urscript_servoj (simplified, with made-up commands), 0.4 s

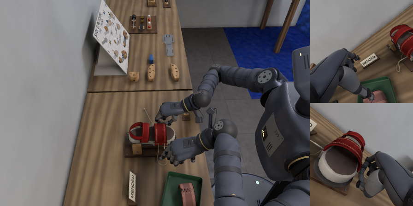R joints 43 51 -52 135 16 -81 63, 514 -171 61, 38 2 -93, 92 5 38, 0, tips 18 38 106, 20 50 107, 7 44 68, -10 41 60, -22 40 55. L joints 103 37 -82 131 62 -98 93, 462 85 186, 16 -1 -99, -99 -5 -16, 70, tips 15 13 123, 15 -101 125, 6 -43 74, -10 -40 66, -22 -39 60. Torso joints 545. Base. Camera 525 586 986, 2 -69 -72, -100 -2 0
right: servoj([0.7544, 0.8847, -0.9027, 2.3502, 0.2720, -1.4189, 1.0937])
right: rq_move(255)
right: set_thumb([0.018, 0.038, 0.106])
right: set_index([0.020, 0.050, 0.107])
right: set_middle([0.007, 0.044, 0.068])
right: set_ring([-0.010, 0.041, 0.060])
right: set_little([-0.022, 0.040, 0.055])
left: servoj([1.7994, 0.6372, -1.4397, 2.2817, 1.0754, -1.7181, 1.6230])
left: rq_move(69)
left: set_thumb([0.015, 0.013, 0.123])
left: set_index([0.015, -0.101, 0.125])
left: set_middle([0.006, -0.043, 0.074])
left: set_ring([-0.010, -0.040, 0.066])
left: set_little([-0.022, -0.039, 0.060])
set_torso([0.545])
set_base([0.000, 0.000, 0.0000])

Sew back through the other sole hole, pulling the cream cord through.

right: servoj([0.7527, 0.8838, -0.9050, 2.3484, 0.2686, -1.4175, 1.0939])
right: set_thumb([0.019, 0.041, 0.105])
right: set_index([0.020, 0.047, 0.106])
right: set_little([-0.021, 0.041, 0.055])
left: servoj([1.8318, 0.6570, -1.4469, 2.2938, 1.1000, -1.7246, 1.6196])
left: set_index([0.015, -0.105, 0.124])
left: set_middle([0.006, -0.043, 0.075])
left: set_little([-0.021, -0.039, 0.060])
set_base([0.000, 0.000, 0.0003])
